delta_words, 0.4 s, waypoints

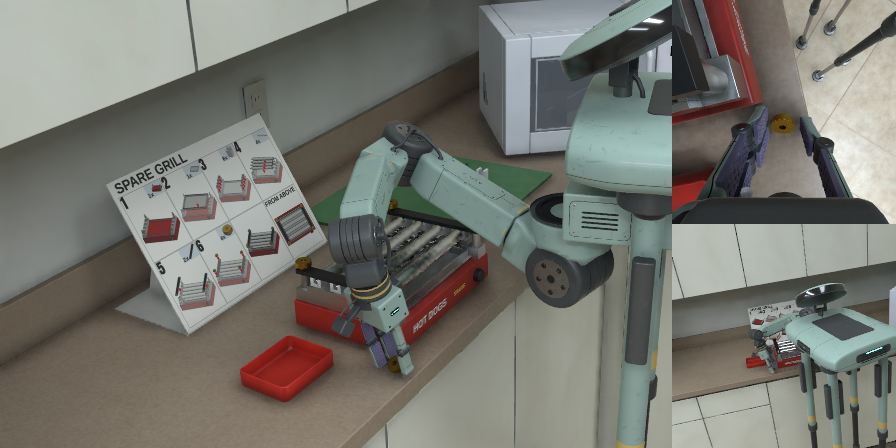R 32 867 1341, 20 97 17, 65 0 -76, 38. Base. Camera 894, -3 42 91, 100 7 0

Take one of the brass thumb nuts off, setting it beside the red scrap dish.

R down 3 tipaway 0 close 38
